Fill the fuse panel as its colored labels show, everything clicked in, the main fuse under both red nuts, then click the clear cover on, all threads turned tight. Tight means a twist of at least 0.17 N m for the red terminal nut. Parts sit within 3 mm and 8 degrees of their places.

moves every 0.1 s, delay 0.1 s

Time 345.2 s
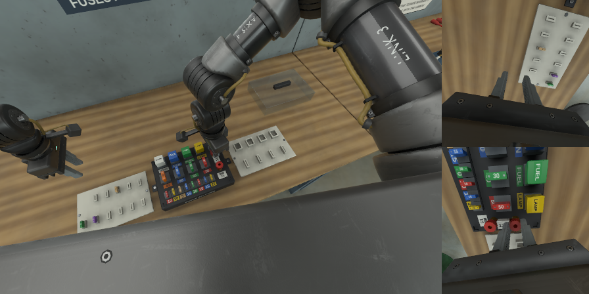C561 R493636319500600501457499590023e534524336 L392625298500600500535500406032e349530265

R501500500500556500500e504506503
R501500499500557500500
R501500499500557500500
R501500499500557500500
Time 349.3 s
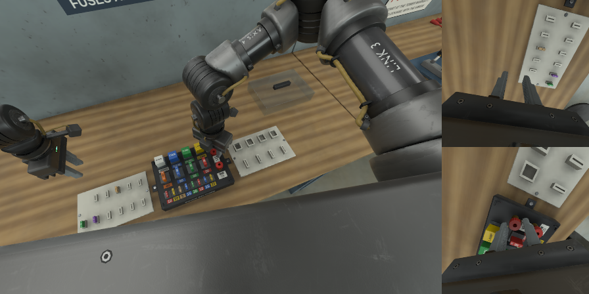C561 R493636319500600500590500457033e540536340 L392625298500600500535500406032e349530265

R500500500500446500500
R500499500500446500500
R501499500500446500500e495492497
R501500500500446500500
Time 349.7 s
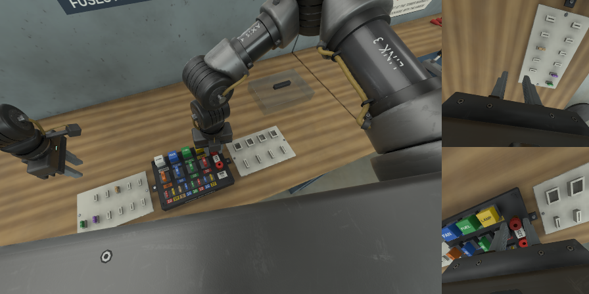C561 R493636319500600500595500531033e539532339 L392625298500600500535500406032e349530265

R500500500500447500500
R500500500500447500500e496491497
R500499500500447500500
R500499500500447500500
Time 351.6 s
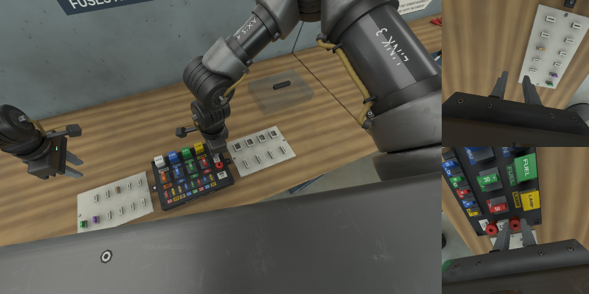C561 R493636319500600500463500593023e535525337 L392626298500600500535500406032e349530265

R500500499500544500500e503505502
R500500499500554500500
R500500499500555500500
R500500499500555500500
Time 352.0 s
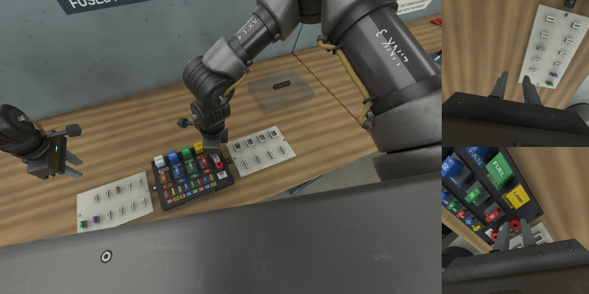C561 R493636319500600500511500599023e536527337 L392625298500600500535500406032e349530265

R500500500500554500500e504507503
R500500500500554500500
R500500500500555500500
R500500500500555500500e503506502
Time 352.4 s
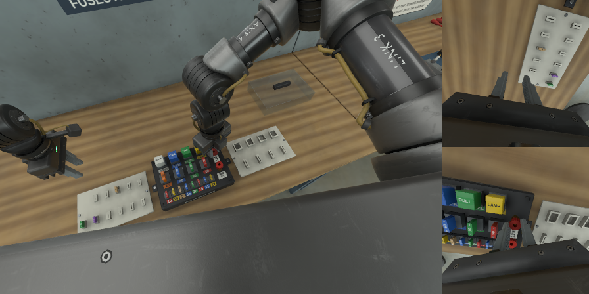C561 R493636319500600500578500563023e538530339 L392625298500600500535500406032e349530265

R500500500500554500500
R500500500500554500500
R500500500500555500500
R501500500500555500500e502507501
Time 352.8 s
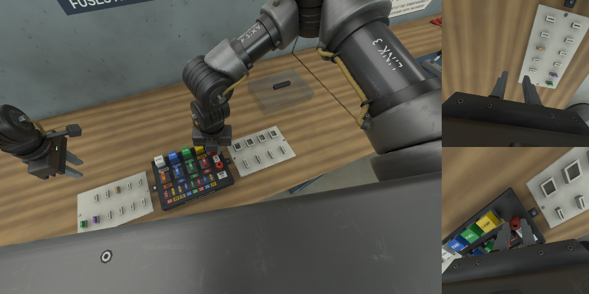C561 R493636319500600500600500491023e539534340 L392626298500600500535500406032e349530265

R501500500500555500500
R501500500500554500500
R501500500500555500500
R501500499500552500500e500506500
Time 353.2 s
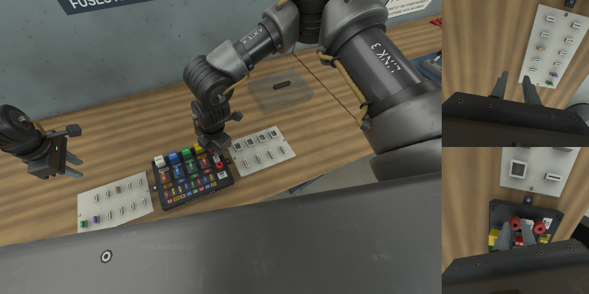C561 R493636319500600500564500423023e541537341 L392626298500600500535500406032e349530265

R501500499500550499500
R501500499500544499500
R501500499500537500500
R501500499500523500500
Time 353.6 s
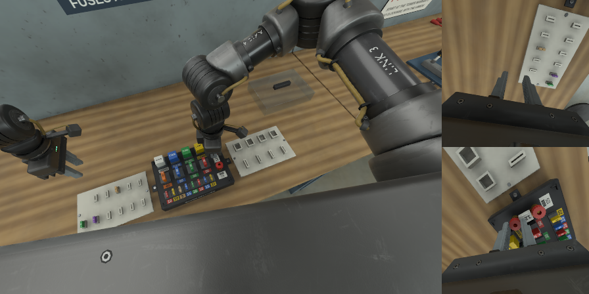C561 R493636319500600500500500400023e542539341 L392625298500600500535500406032e349530265

R500500499
hold
hold
R500500499500502500510
R500500499500502500509
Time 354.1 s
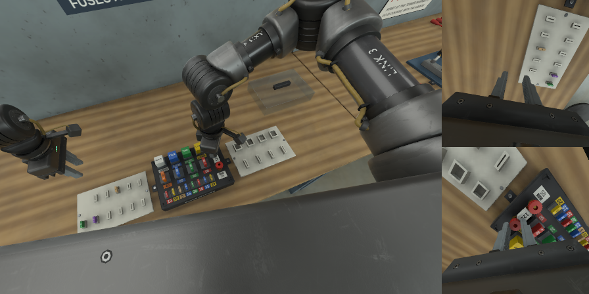C561 R493636319500600500482500402023e542540341 L392625298500600500535500406032e349530265

hold
R500500500
R500496501
R500488501
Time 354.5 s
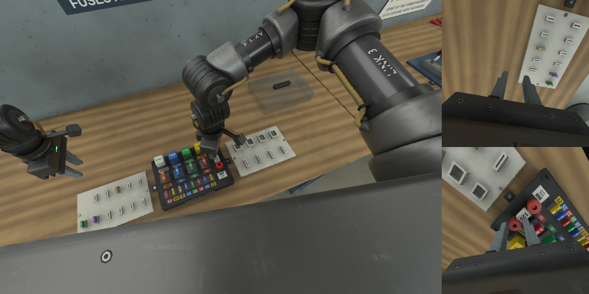C561 R493636319500600500480500402032e542540341 L392625298500600500535500406032e349530265

R505478505500499501500
R513469514500497500500
R523470525500495500500e532472500
R531482535499493500500
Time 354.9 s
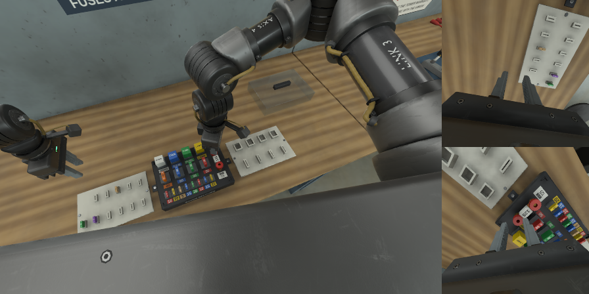C561 R495628321500600500482500402032e547534342 L392625298500600500535500406032e349530265

R535495540499491500500
R537500543500491500500
R537500543501491500512
R537500543501491500500
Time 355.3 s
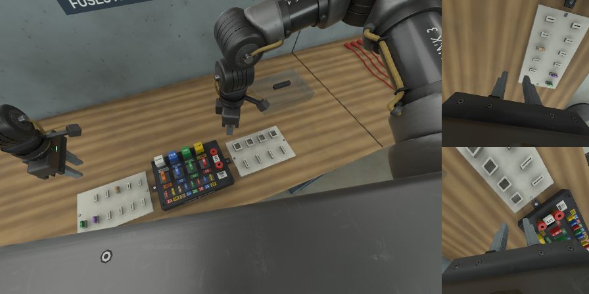C561 R508623337500600499493499400032e564529342 L392625298500600500535500406032e349530265

R537500542500491500500e531496496
R537500541500491500500
R537500543500491500500
R537500543500491499500
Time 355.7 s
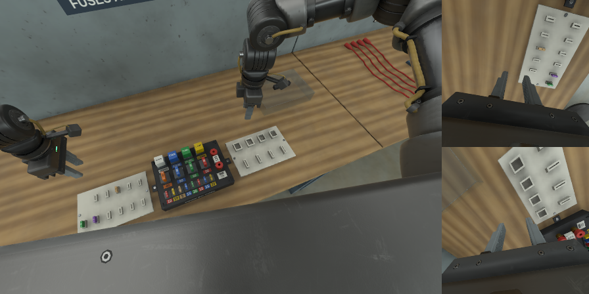C561 R524624355500600499506499400044e577529341 L392625298500600500535500406032e349530265

R536500542501491500500
R537500542501491500500
R537500542501491500500
R536500542501491500500e499499500
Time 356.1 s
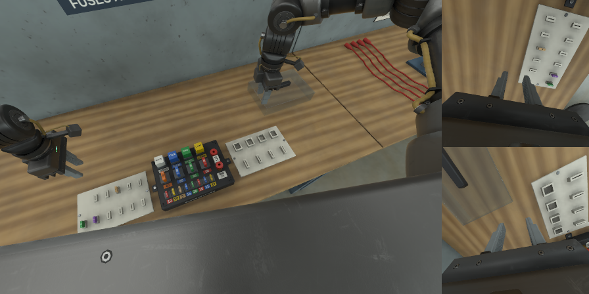C561 R539624372500600499519499402044e584529339 L392626298500600500535500406032e349530265

R536500543501491500500e494505503
R536499543501491499500e490511505
R535502540500492499500e487518506
R532507537500493500500e482521507
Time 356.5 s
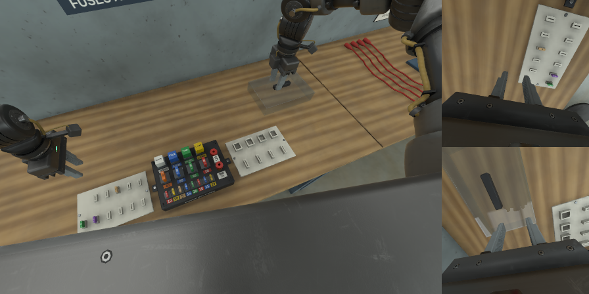C561 R554623390500600500531500405044e583531340 L392625298500600500535500406032e349530265

R522512526500495500500e481523507
R511515513501497499500e489517504
R502513503
hold
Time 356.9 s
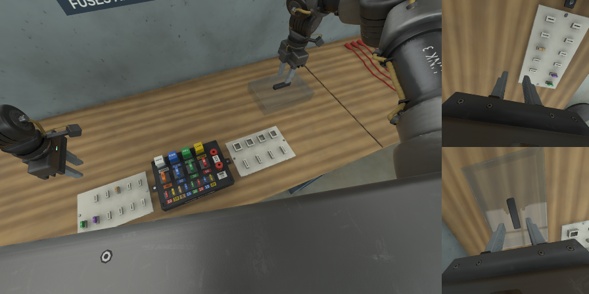C562 R564628401500600499538499408044e576540342 L392626298500600500535500406032e349530265

hold
hold
hold
R503508501
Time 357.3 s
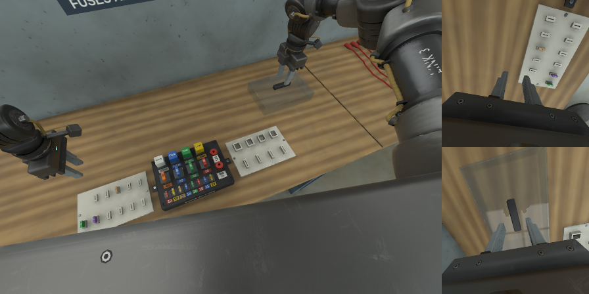C561 R564629401501600500538500408044e576541343 L392626298500600500535500406032e349530265

R506516502e498518501
R505519502
R503516501
R501511500
